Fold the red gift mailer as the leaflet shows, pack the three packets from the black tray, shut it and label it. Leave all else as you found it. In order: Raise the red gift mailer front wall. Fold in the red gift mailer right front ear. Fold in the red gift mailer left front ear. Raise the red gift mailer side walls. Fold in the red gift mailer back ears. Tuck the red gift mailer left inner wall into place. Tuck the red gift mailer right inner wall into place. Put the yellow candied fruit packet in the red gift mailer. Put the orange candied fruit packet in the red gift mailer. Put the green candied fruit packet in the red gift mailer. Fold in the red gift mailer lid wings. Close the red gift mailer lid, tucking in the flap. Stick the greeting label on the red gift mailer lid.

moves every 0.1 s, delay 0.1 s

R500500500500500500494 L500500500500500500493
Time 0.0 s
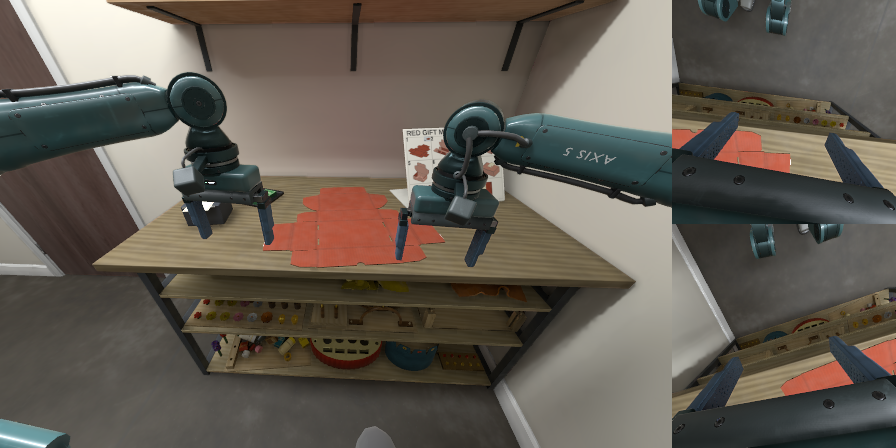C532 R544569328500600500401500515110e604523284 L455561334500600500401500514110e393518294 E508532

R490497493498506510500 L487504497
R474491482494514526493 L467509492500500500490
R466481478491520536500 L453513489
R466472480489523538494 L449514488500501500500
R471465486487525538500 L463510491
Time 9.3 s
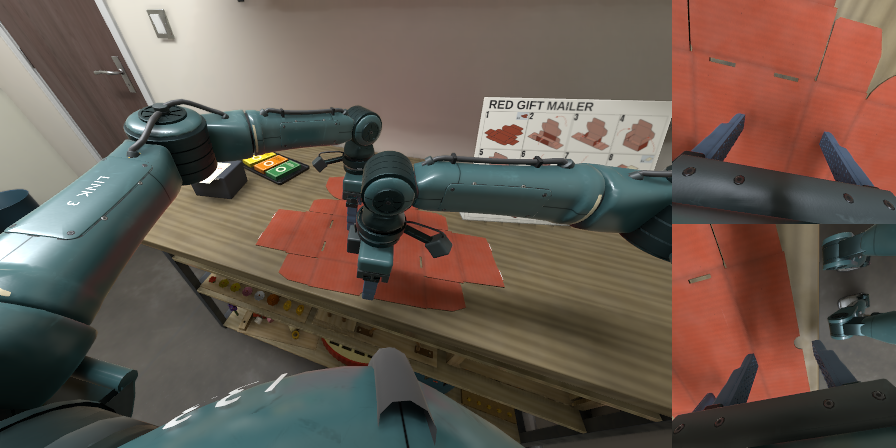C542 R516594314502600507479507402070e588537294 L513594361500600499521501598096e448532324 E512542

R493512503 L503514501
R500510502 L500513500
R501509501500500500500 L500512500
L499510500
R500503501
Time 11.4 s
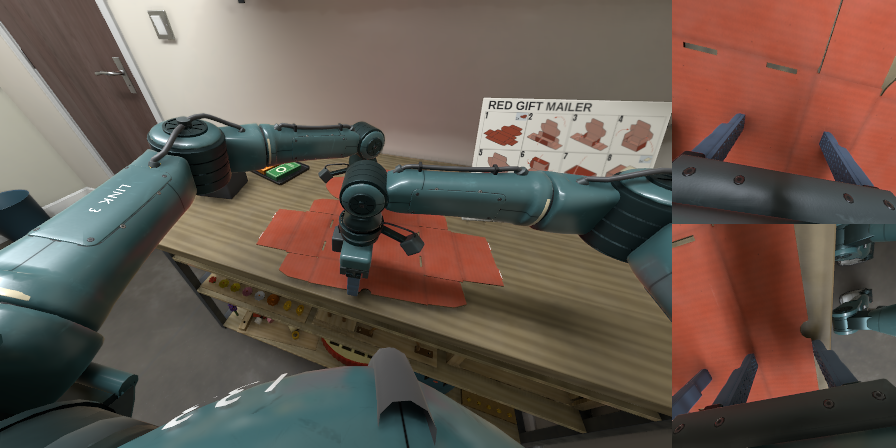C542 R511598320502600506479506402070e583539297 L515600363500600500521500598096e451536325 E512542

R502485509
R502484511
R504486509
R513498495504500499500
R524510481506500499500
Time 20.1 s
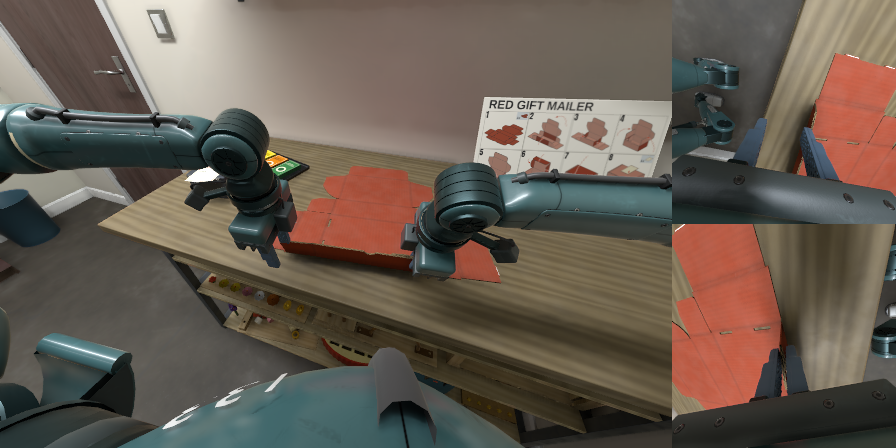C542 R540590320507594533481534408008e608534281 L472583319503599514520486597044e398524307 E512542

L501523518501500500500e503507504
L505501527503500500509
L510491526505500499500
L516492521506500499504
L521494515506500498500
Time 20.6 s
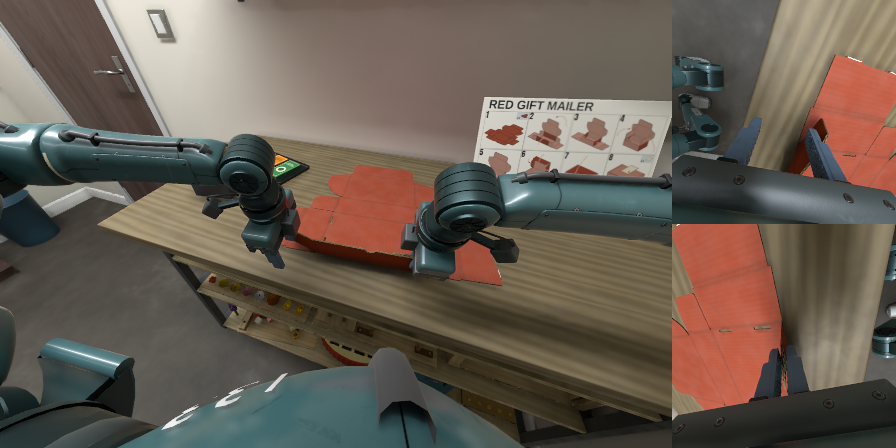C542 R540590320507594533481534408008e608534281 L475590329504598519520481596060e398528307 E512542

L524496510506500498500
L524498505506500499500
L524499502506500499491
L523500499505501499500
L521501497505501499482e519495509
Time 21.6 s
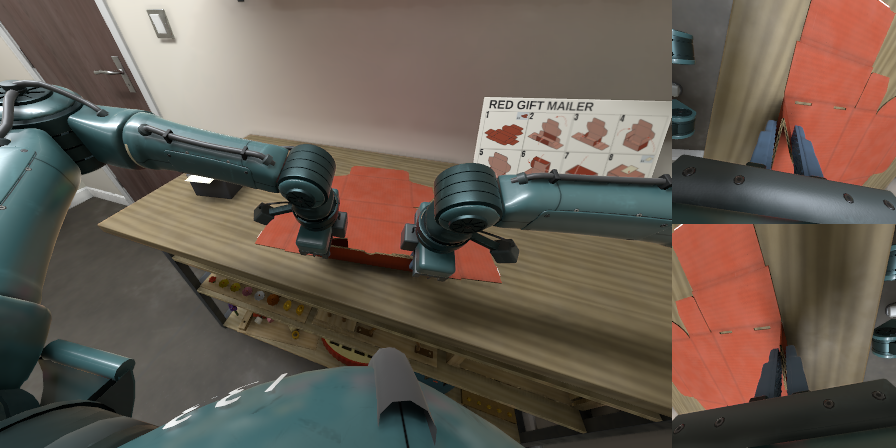C542 R540590320507594533481534408008e608534281 L496589330506594533519466592012e419525318 E512542

L503502496
L502501497500500500497
R499500500500499500514 L502501498500501500514
R500500501 L501501500
R503499502500500500527 L498500503499500500525
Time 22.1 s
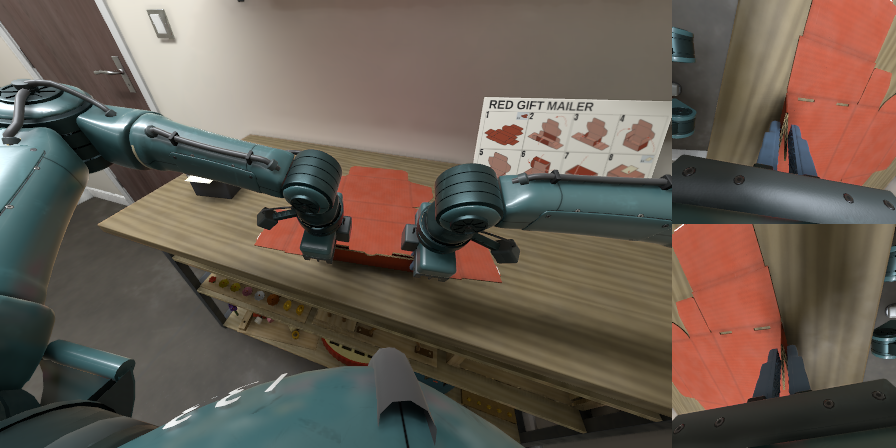C542 R540590320507594533481534408015e608534281 L497589329507594534519466592017e420525319 E512542

R508498504 L493498507
R512497505500500500524 L490498509500500500522
R517498503499500500500 L485498509499500500500
R520498499498500501512 L481498507498500500512
R521495494496500501500 L478495504496500501500
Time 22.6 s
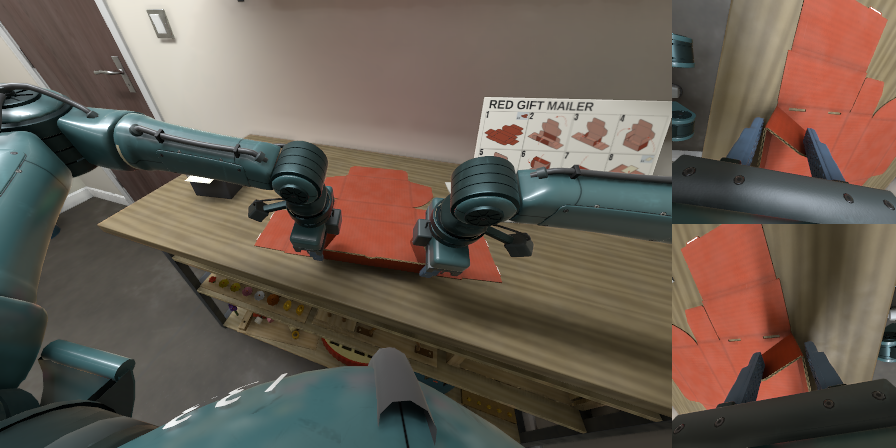C542 R546589322507594532481533407057e612534278 L492588332506594532518467593057e415525317 E512542

R522490491495502501496 L477490500495499501496
R522478493494511502500 L477478502493490500500e483491488
R522469498493521504497 L479469506492478499497e487485489
R524477507492533507500 L481477516490467497500e495490494
R526492515491541508496 L482491524489459496496
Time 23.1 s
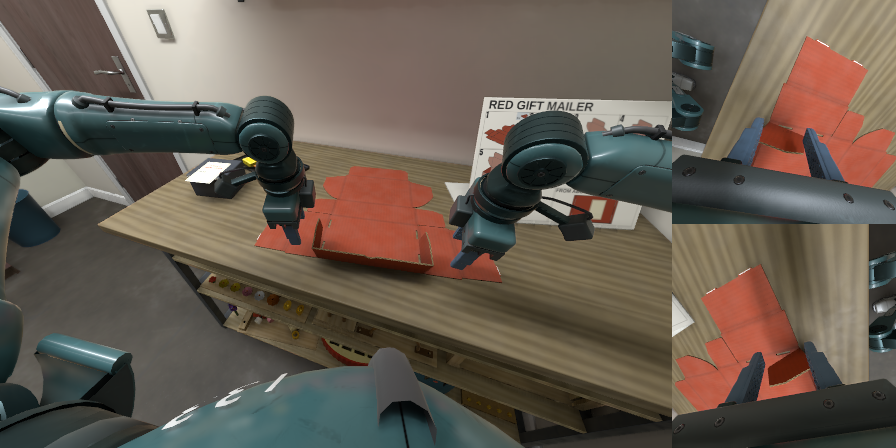C542 R558578319507598521459522411051e619531270 L480578335502598522497479598051e405522311 E512542

R528500520490545508500 L481500529488455497500
R528502520491545508500e500500500 L481503529489455497500
R532508519493545508500 L478508529490455496500
R536515518495546508495 L474515530492454495495e492509497
R542526516497546508500 L468526531495454494500e487512494
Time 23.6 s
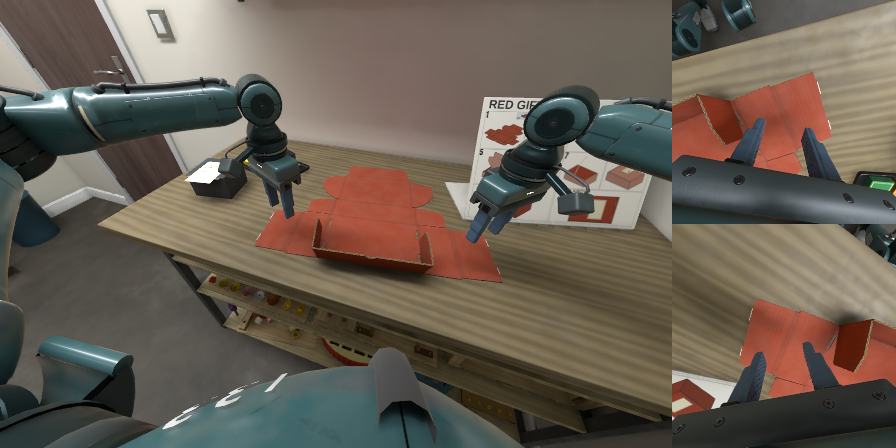C542 R575580329500600501404500471043e619531269 L469580350501600501424500565043e404524311 E512542

R543531514499542506500 L466531529497457495500
R528521508500527503500 L477522518498473497500
R509507503
hold
R500500500500499500500
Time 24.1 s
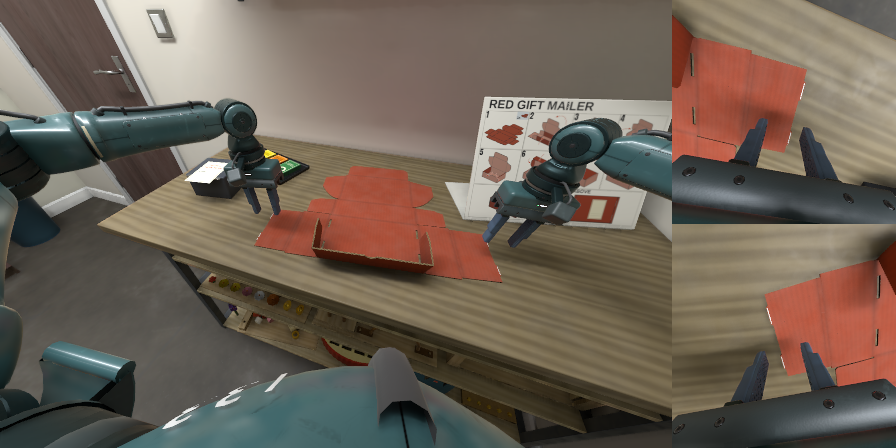C542 R589590333493600502402493520042e623537264 L457589360507600498402507520042e400530309 E512542

L500500500
hold
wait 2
R499499499
hold
hold
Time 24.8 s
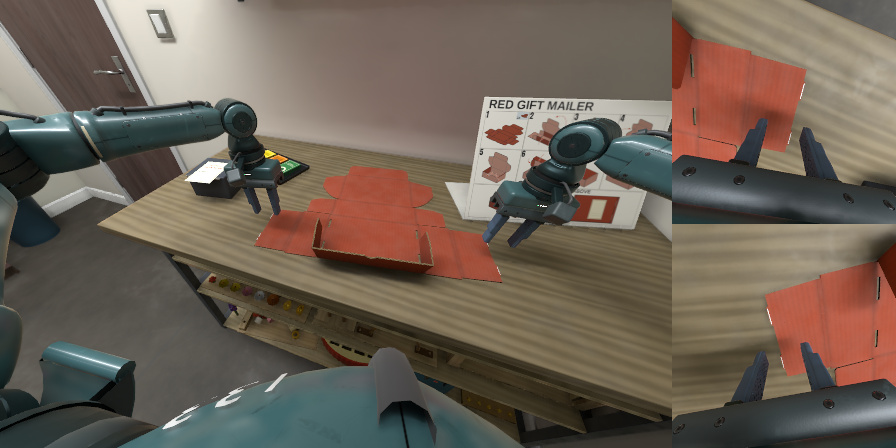C542 R588590333493600501402493520042e623537264 L457589360507600498402507520042e399530309 E512542

hold
R498517502500499500500 L499517499500499500500
R496533505 L499533497500498500500
R496532504 L500532498
R497518502 L501518499
R499508500 L501507499
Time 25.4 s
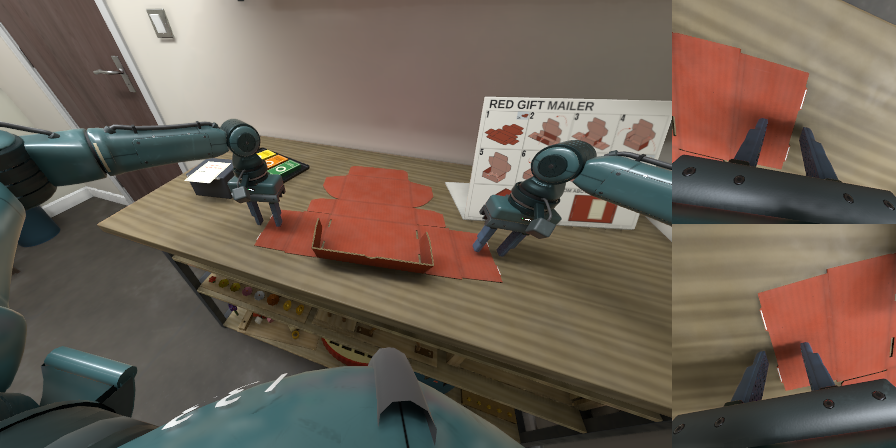C542 R587600334493600501402493519042e622541265 L457599359507600498402507519042e399534309 E512542

hold
hold
R499501500 L502502499
R497501501 L504501499
R494500501 L506500498
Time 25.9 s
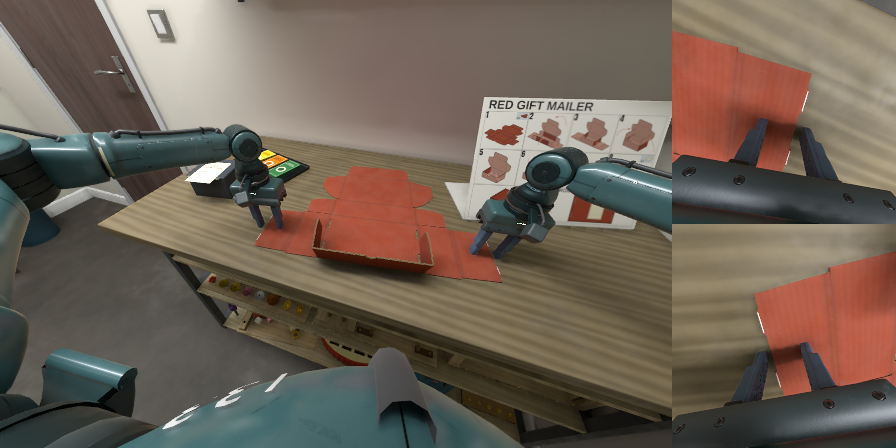C542 R587601334494600501402494519042e622542266 L457601359506600499402506518043e399534310 E512542

R493500501 L508500498500500499500
R494501501 L507501499
R494501501 L506501499
R494501501500499501500
hold
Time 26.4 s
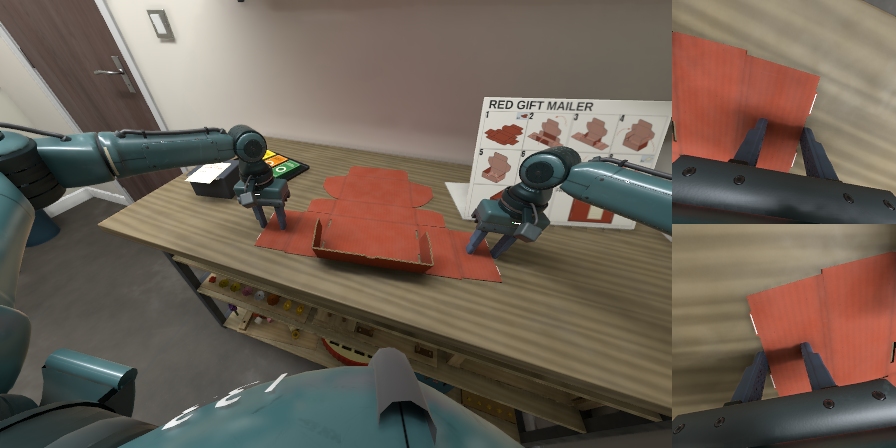C542 R585601335495600501402494519043e621542267 L460601359506600499402506518043e400534310 E512542

hold
R494497501 L505497499
R494494501 L506494499
R494490501e499493501 L507490499e501494500
R493488501 L507488499e501493500
R491486501 L509486499e503492501
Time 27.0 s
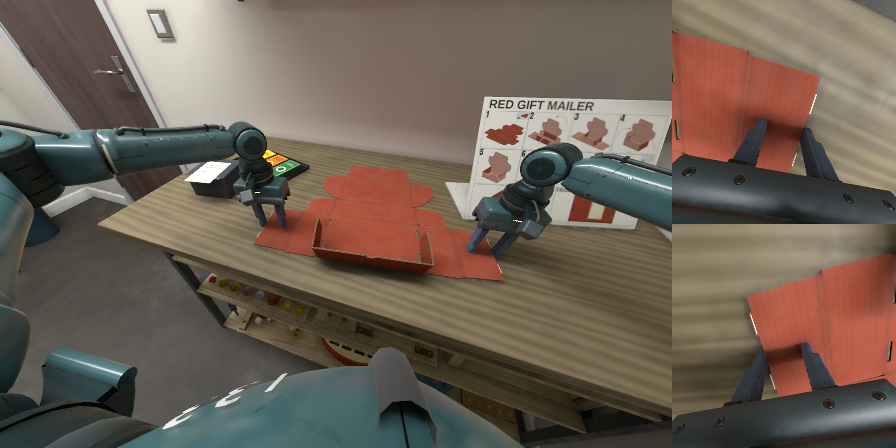C542 R585599335495600501402495519043e621540267 L460599358505600499402505518043e401533310 E512542

R489484502 L510484498e503493501
R487484502 L512484497
R486486502 L513485497
R486488502501499504500 L514488497499501496500
R486491502501499506500 L513491497499501494500
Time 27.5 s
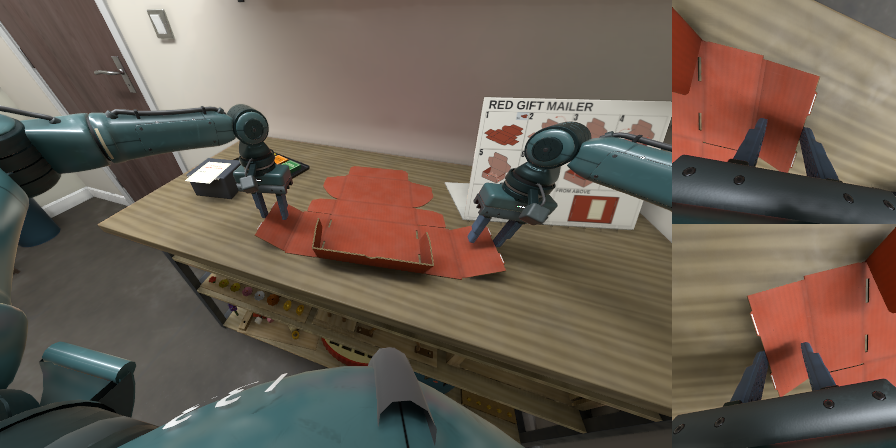C542 R582591336495600501402495519043e620537269 L463590358505600499402505518043e402529311 E512542

R489496501 L510496498
hold
hold
hold
R486500502 L513499497
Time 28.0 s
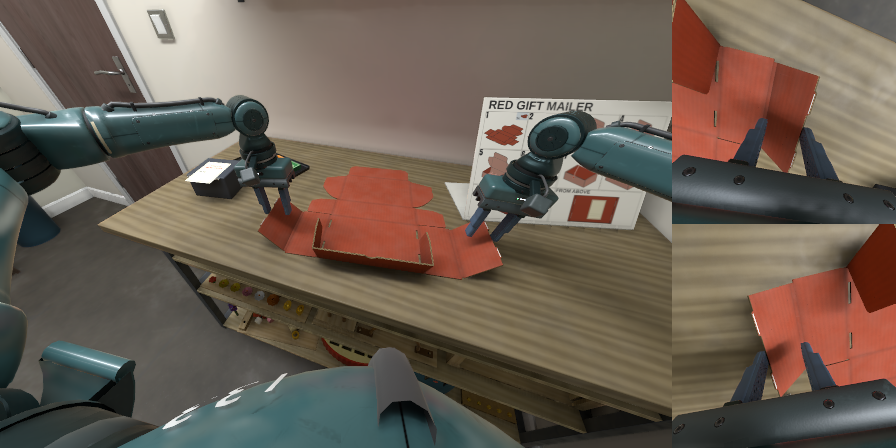C542 R580588336492600502402491519043e620536269 L465587358508600499402508518043e402529311 E512542

R478498503 L522497496
R471503504 L529502494
R473512505 L528512495499500498500
R482523504 L518523497
R492534501 L508534498e504511504
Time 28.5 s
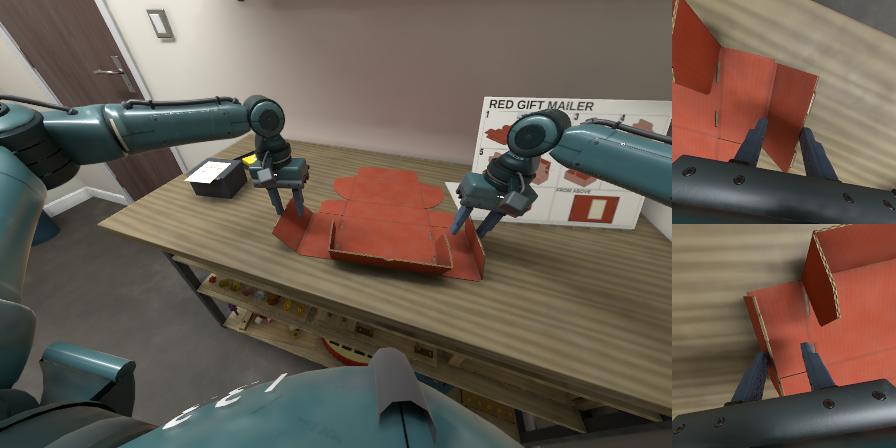C542 R569590338491600502402490518042e615538274 L475589356509600498402509518043e408530315 E512542

R497530501 L504531500
R497518501 L504519500
R494508501 L506508499
R493503501 L507502498
R491498499e499496502 L508494497
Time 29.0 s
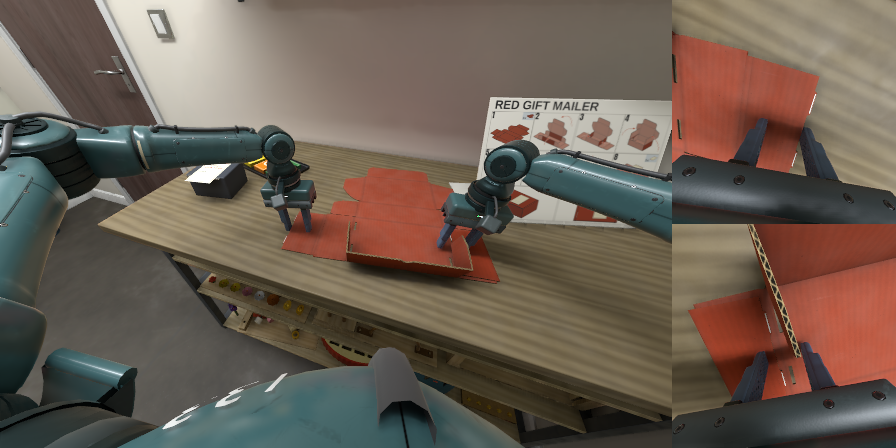C542 R568600338491600502402491518043e615542275 L476600355509600498402509518043e410533316 E512542

R492493498500500502500 L507488496
R495485497 L505483496
R494481497 L505481495
R491478498 L508478495
R487477498 L512477494
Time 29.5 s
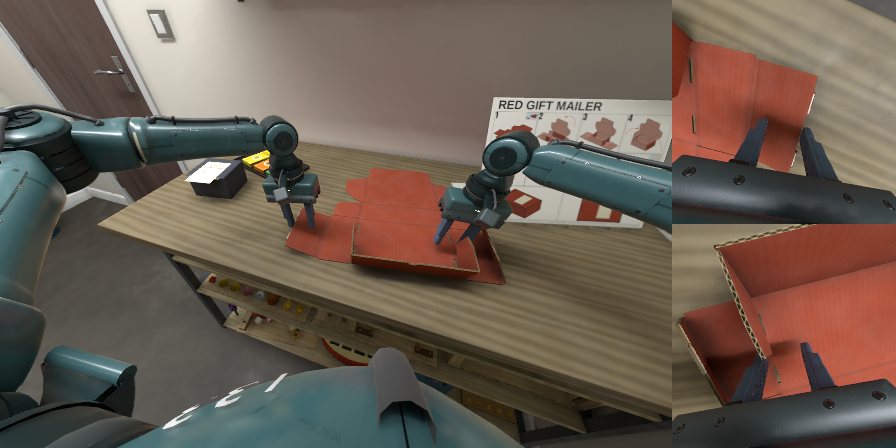C542 R564595337490599502402490518042e614539276 L479594353510599498402510518042e410530316 E512542

R482477499 L516477493
R478479501 L520479492
R474483502 L525483493e519488506
R473488504 L527488495e521489506
R482494503 L518494497
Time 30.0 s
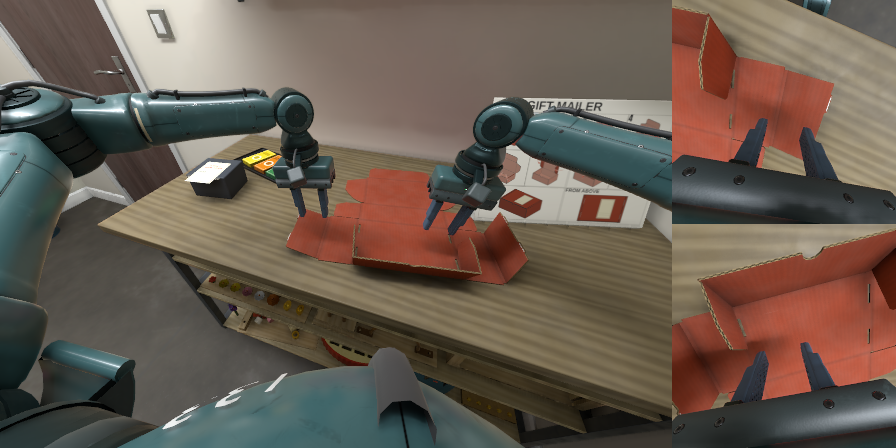C542 R554583337490599502402489518042e609534280 L489582350510599498402510518042e416525317 E512542

R497498501 L503499499
R517502497e511498490 L482503503
R534505494 L465505507
R545502493500500498500 L456501510500500502500
R547496497499500496500 L456495514500500504500
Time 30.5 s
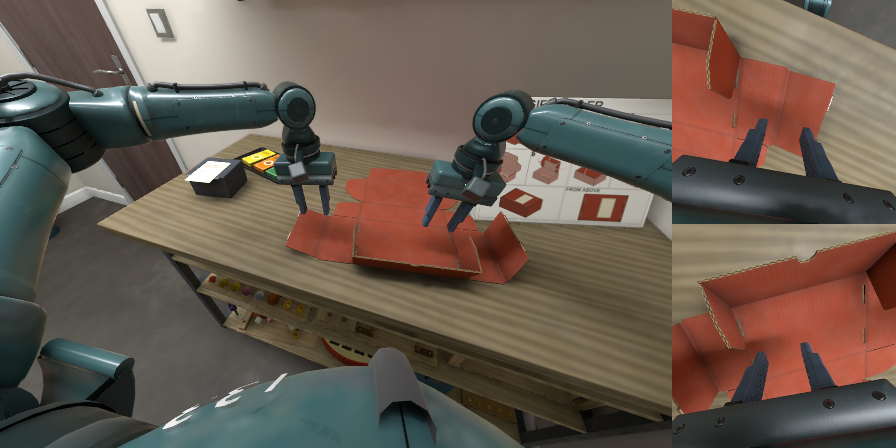C542 R557582337490599502402489518042e611532279 L486581350510599498402510518042e414524316 E512542

R537493517 L471494529e495497497
R525496538 L490497545e518497509
R515502550 L504501552
R508507551 L511507550
R496519543 L519519538501500500500
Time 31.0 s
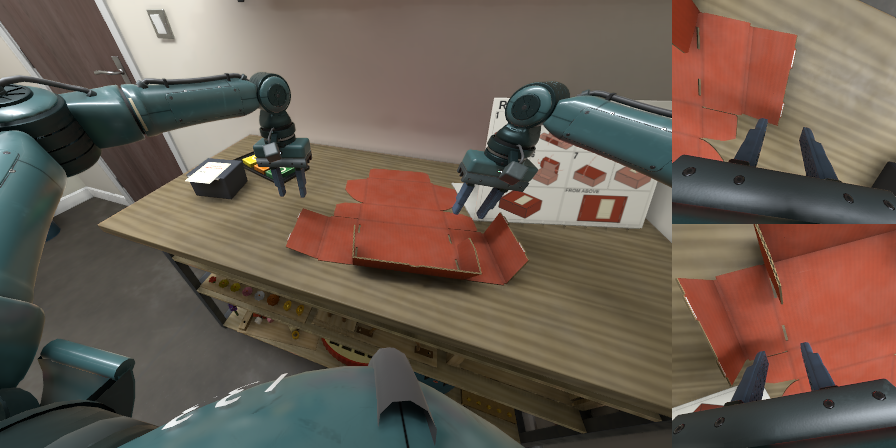C542 R574581349493600501402493519042e609533280 L474580368507600498402507518042e416525317 E512542

R487529531 L523530524
R489523517 L516523512
R495509506 L507508504
hold
R499500500501500500500 L501500499
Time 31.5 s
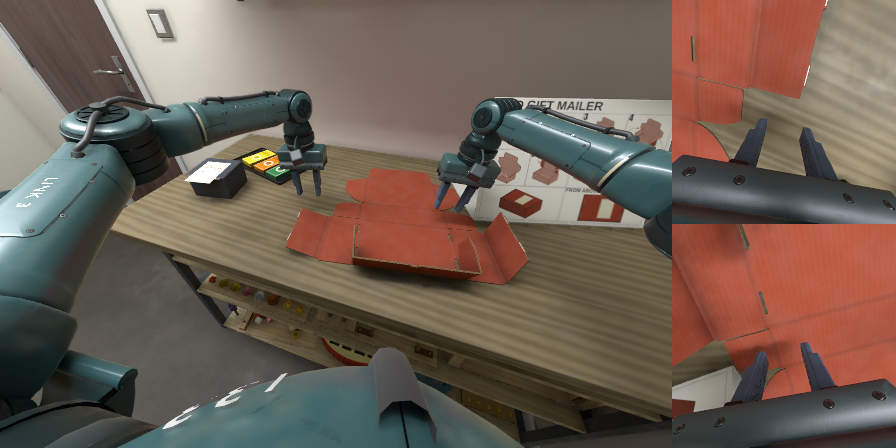C542 R572590362493600500402493519042e596537290 L482589380507600498402507518042e430531323 E512542

hold
hold
R507484492 L496499488500500499500
R515471482e521483485 L493498475500499498500e471495492
R520470473 L492497470500498498500e468493489
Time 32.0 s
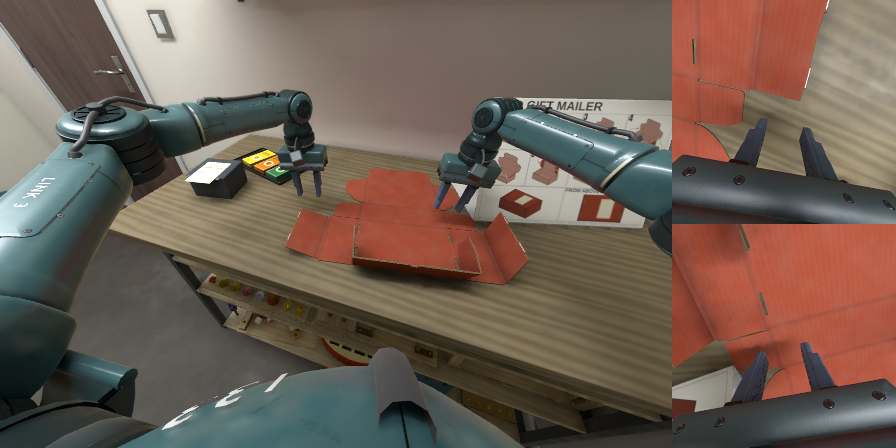C542 R572588361493600501402493518042e598536288 L481590377507600498402507519042e427531322 E512542

R522481468500499501500 L493499469499499498500e473495490
R523491465500499502500 L494502470
R524497462500499502500 L494503470
R524500461500499502500 L495503470
R522504464 L496505472
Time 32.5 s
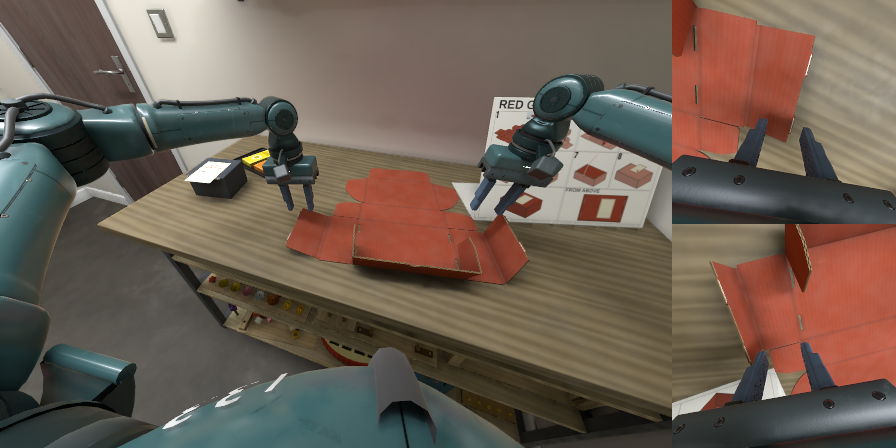C542 R586578342491600503402491517042e619533269 L477589360510599498402510517042e410529316 E512542

R512519478499499501500 L498511482
R502536493 L500517494
R497545502e500513501 L501517500
R496544502 L501512500e501503501
R495531501 L502505500e502498501
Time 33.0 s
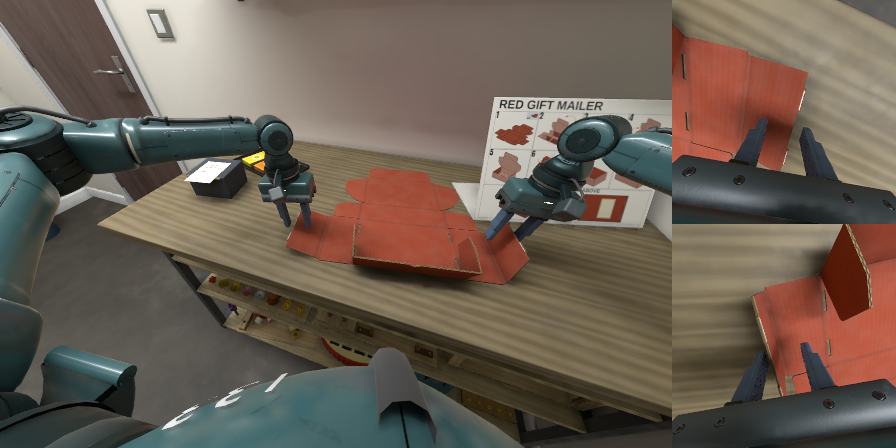C542 R589591334490599501402489516042e623538264 L477595353510599498402510517042e408531315 E512542

R494518501 L504503500
R493507502 L507502499
R493502501 L509500498
L508498499
R497500500 L506496499
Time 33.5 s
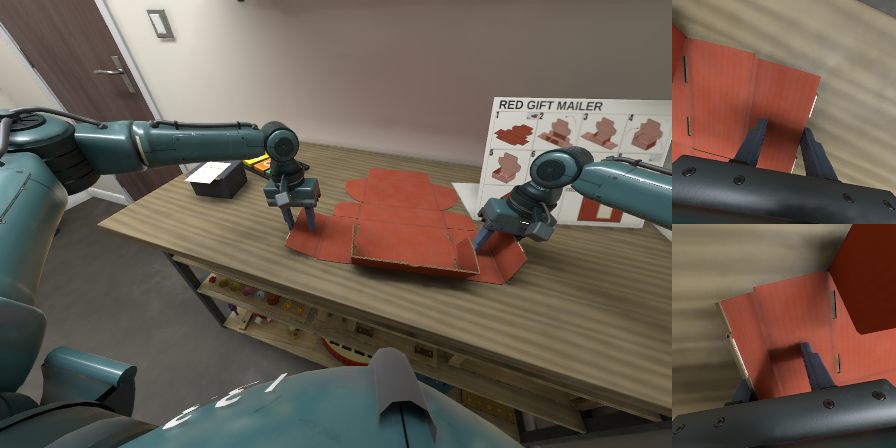C542 R587601335490599502402490516043e622541265 L480597353510600498402510517043e411531316 E512542

L507493499500500499500
R496500501500500501500 L508490498
L512487497
L516484497
L521484496
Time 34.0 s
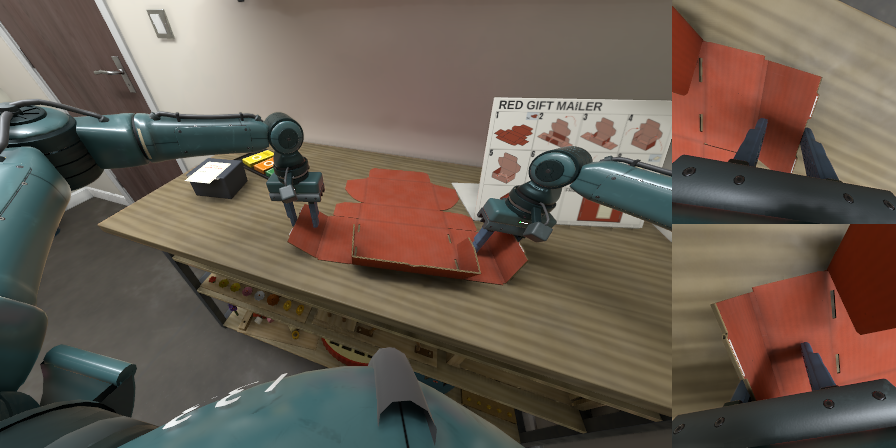C542 R587601335491600502402491517043e622541266 L482592353509600498402509516043e412529317 E512542

L524487496
L526496495
L526507495
L516523497e513507506
L506535499
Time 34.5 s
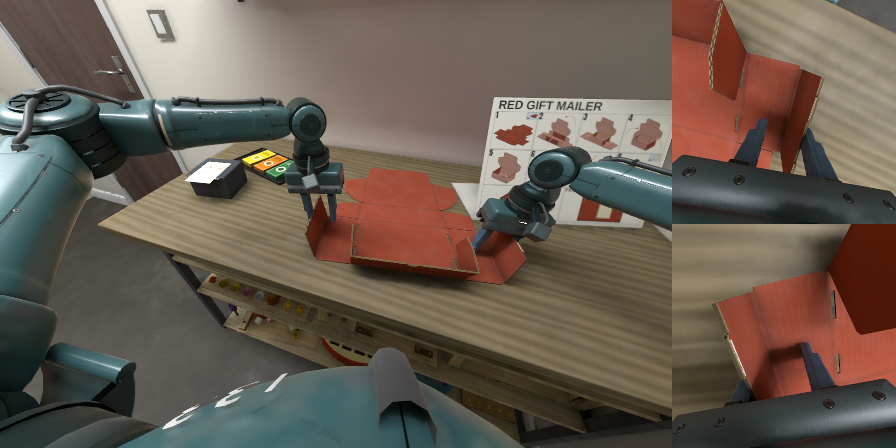C542 R586601335490600502402490517042e622541266 L493588351510600498402510517042e420527320 E512542

L501532500
L502520499
L506508499
L508503498
L508502499
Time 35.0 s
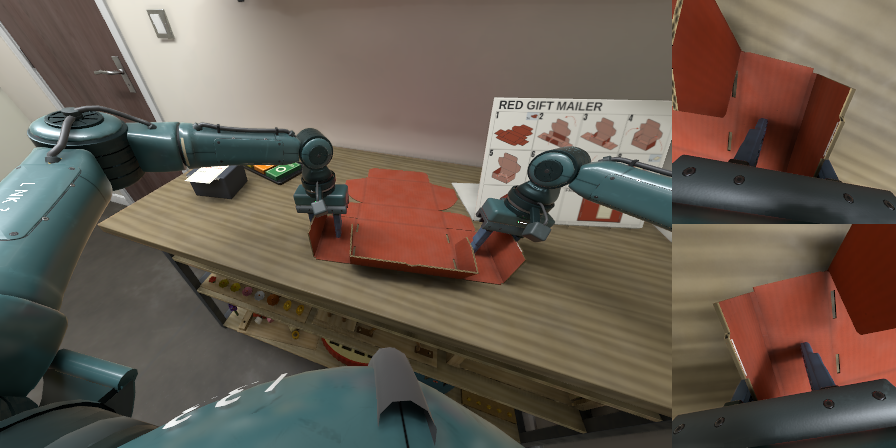C542 R586601335490599502402490517043e622541266 L495600350510599498402510517043e423532321 E512542

hold
hold
hold
R484499499500500501500 L493502500
R473500498500501501500 L483502501500502498500
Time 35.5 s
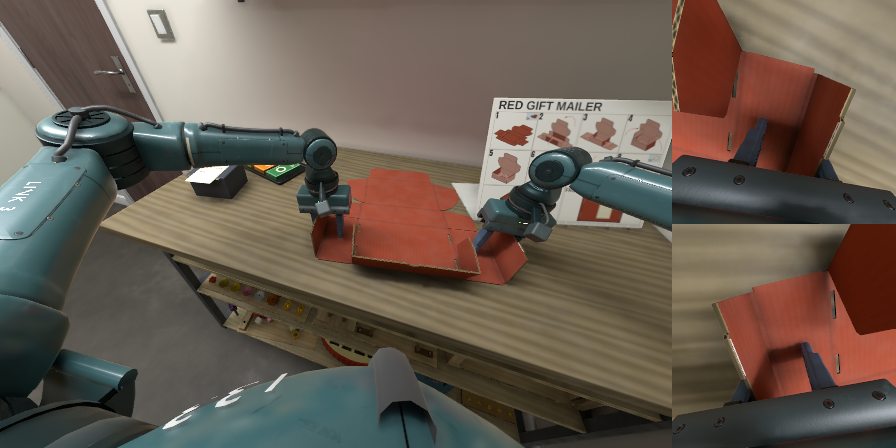C542 R586601335491600501402491517043e622541266 L496600350509600498402509517043e424532321 E512542

R467500497500501502500 L477502501
R467500497500502502500 L477502501500502499500e480499492
R467500497 L478502502500503499500
R469500497500501502500 L480502502
R478500498 L488502500499501498500
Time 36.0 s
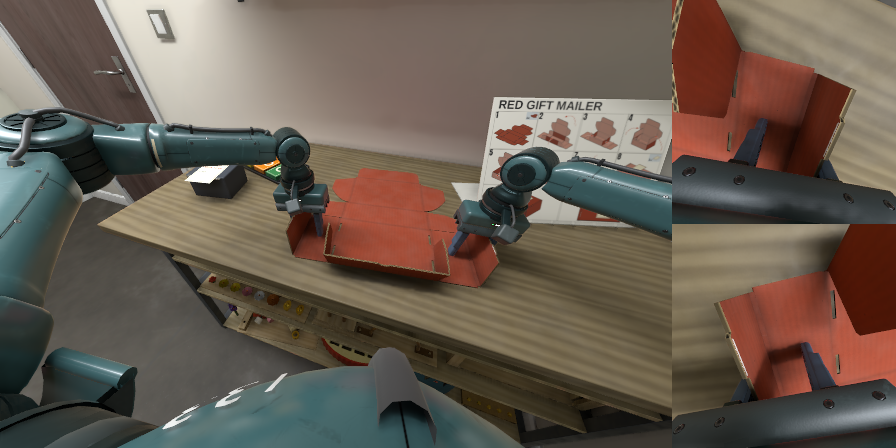C542 R572601333491600502403491521043e619541270 L482599352509600499402509520043e414532318 E512542

R489500500
hold
hold
R494494500 L505496499
R492488500500500502509 L506490499499501499500
R489483501 L508483499
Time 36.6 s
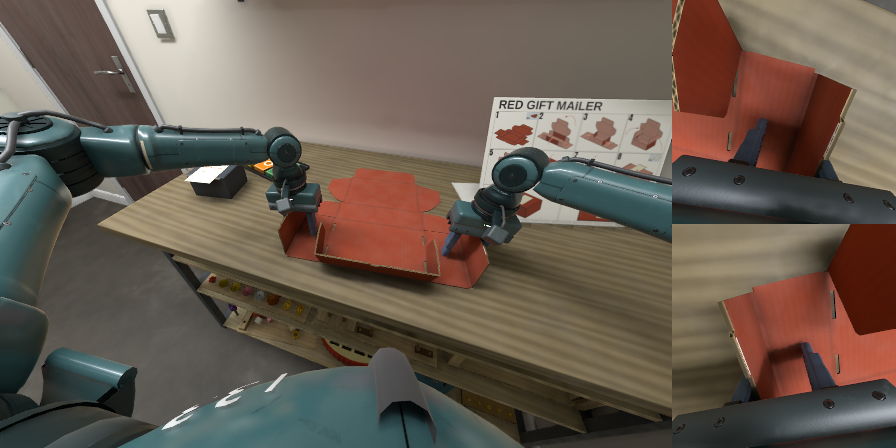C542 R569600332491600502403491521043e618541271 L480599352509600498403509520043e411532316 E512542

R486480502501500502517 L509480498500501498500
R482477503 L513478497
R478475504500499501512 L516476496
R472476506 L521476495e514486504
R469479507500500501505 L524479495
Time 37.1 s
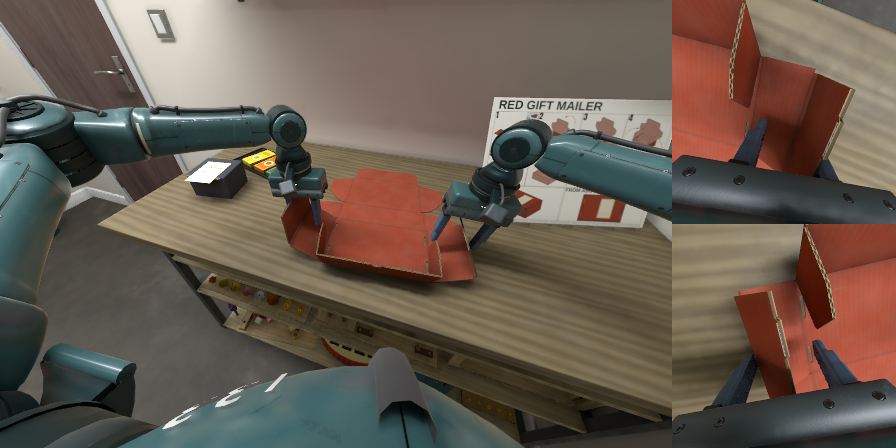C542 R563589334491600502403491522077e615537275 L484589351509600498403509521043e413528317 E512542

R465484507 L529484493
R465490506500499502500 L530489493
R477497504e488497510 L521496495
R494502501e498497501 L506501499
R516506497 L485506504
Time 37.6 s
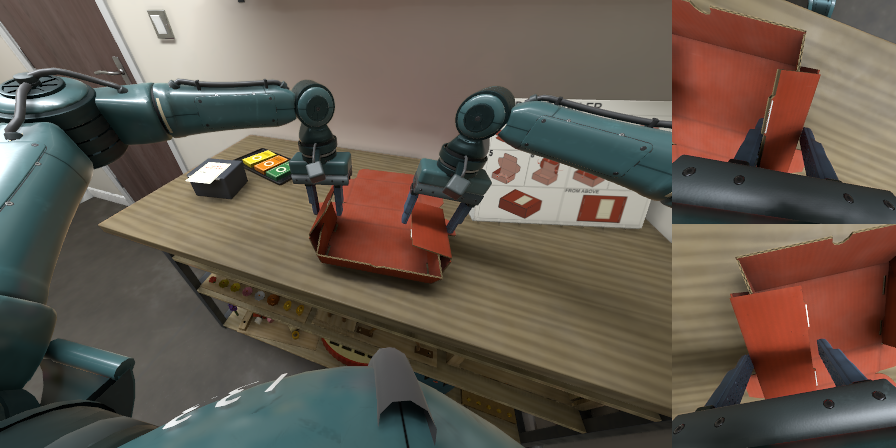C542 R548581337491600502403491521082e606532283 L496580349509600498403510522043e422523320 E512542

R533508494500500501497 L467508508
R540504493500500500500 L457503511500500501500e470501488
R540496497499500497496 L456495514501500503500
R531493516 L471493524
R521496538500501499494 L489496535
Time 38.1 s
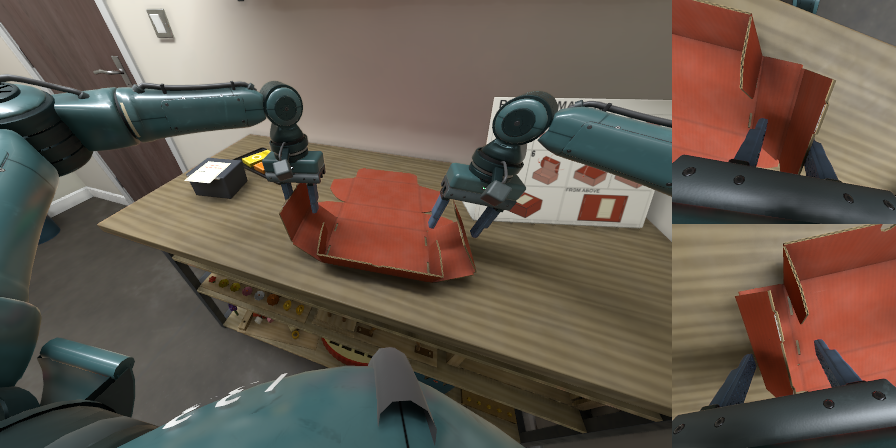C542 R563581334492600502403492521075e614533275 L480581353508600499403508522042e411524315 E512542

R515501548 L502499540
R513504547500500499487 L507500539500500501500
R511510538 L511505537
R510517527501500500482 L514510534e536505512
R509521515501500500500 L517520524e531508509
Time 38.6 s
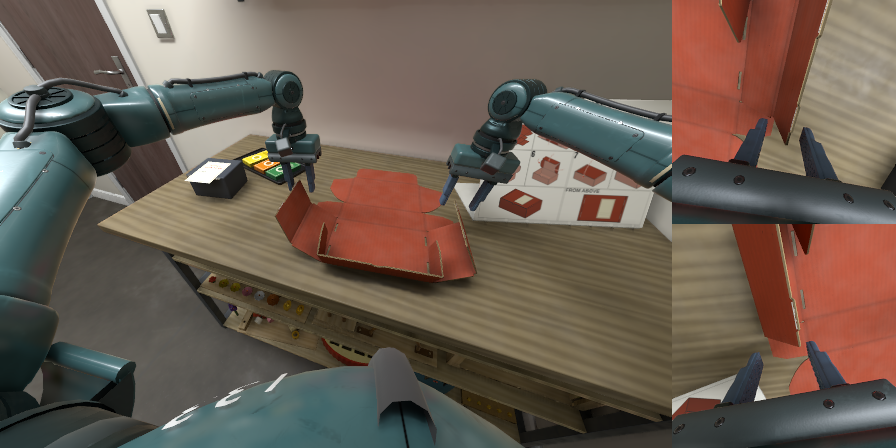C542 R573583357493600501403493522051e602535286 L480581374507600498403507522042e427527321 E512542

R507520507 L518526513
R504513502 L512519505
R501504501 L505506501
hold
L500500500
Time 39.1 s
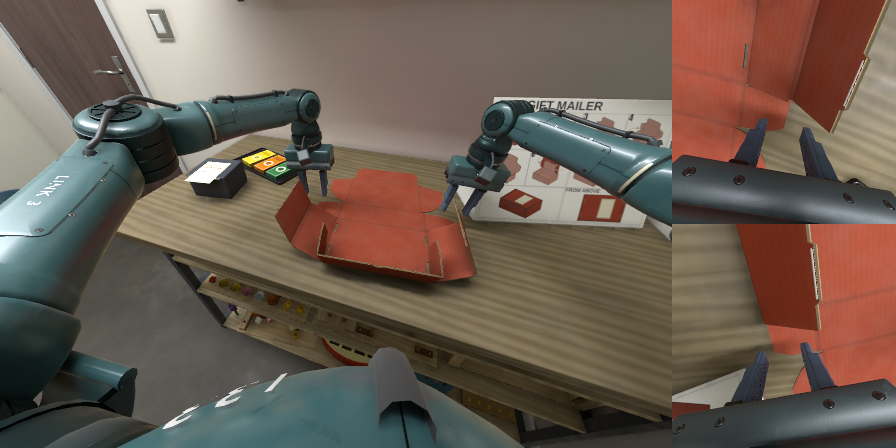C542 R575590359493600501403493521042e601538287 L486589379506600498403507522042e434531323 E512542

R500503500 L501503500
R501517499e502505499 L505518500
R501531499500501500500e502511499 L509531499500501500500
R501530500e501512499 L507530499
R500519500 L503519500
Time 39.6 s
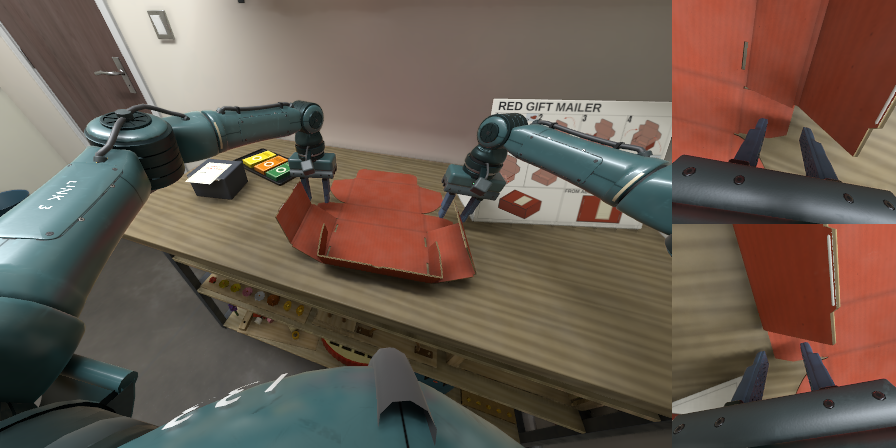C542 R575597359493600502403493522042e601540287 L488596379507600498403507522042e435534324 E512542

R499508500 L501508500
hold
hold
R498501500 L502501499
R496500501 L504500499
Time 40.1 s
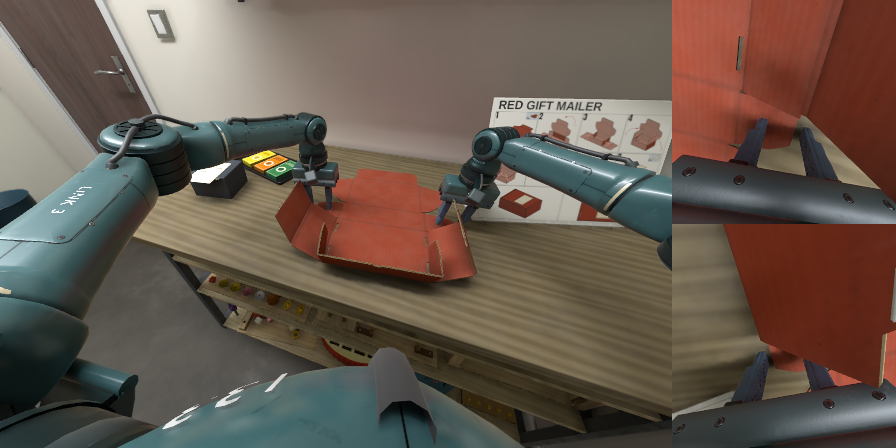C542 R575601359493600502403493522042e601542287 L489601379506600499403506523042e436536324 E512542

R493500501 L506500498
R493500502 L506500498
R493500502 L506500498
R494500502 L506500499
R493500501
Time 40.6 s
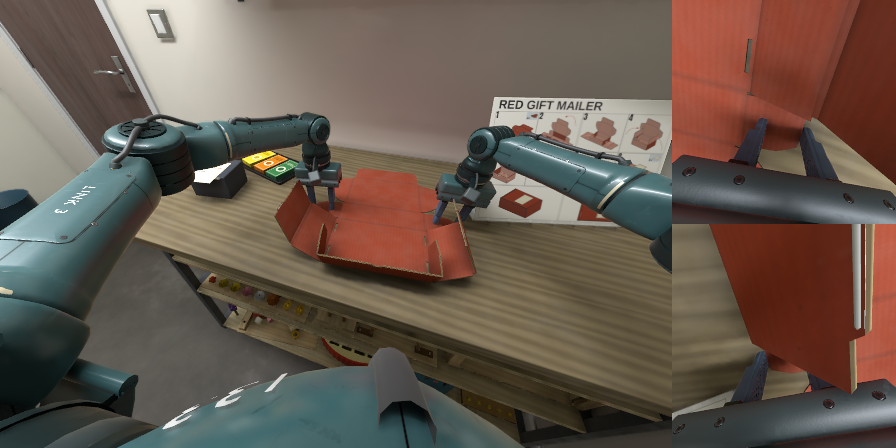C542 R573601360494600501403494523043e600542288 L491600379506600499403506522043e437536324 E512542

L506500498
hold
hold
R494497501 L505497499
R495494501 L505493499
R495490501 L505490498
